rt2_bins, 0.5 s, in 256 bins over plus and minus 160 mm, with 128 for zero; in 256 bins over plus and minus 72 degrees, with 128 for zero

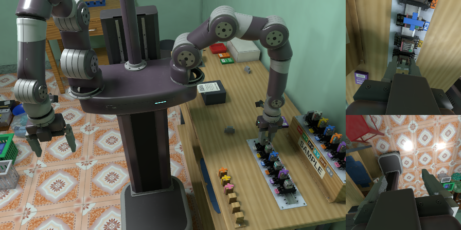R 305 -278 324, 0 0 -100, 0 -100 0, 94. L 158 513 68, 0 0 -100, 0 -100 0, 33. Base. Camera 985 2 985, -75 10 -65, 16 99 -3

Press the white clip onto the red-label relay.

0 128 127 128 128 128 128 0 128 127 120 128 128 128 255 128 128 128
